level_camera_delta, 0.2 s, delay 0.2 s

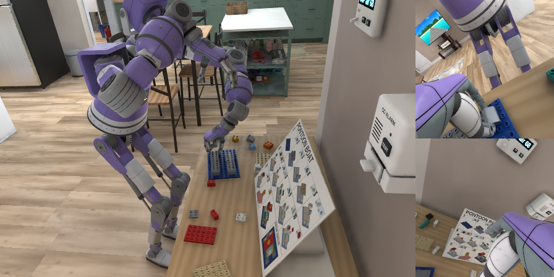R 4 341 896, 0 100 0, 92 0 -39, 96, tips 15 -12 123, 21 106 124, 4 106 125, -13 107 122. L -23 733 1084, 0 100 -1, 100 0 3, 15, tips 16 -26 125, 16 -67 125, 7 -45 63, -10 -43 56. Base. Camera 761, -4 52 85, 100 7 0

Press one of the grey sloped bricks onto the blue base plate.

R501500500 L500509500500500500485t501483496i502517495m500500500r500500500 B500500500
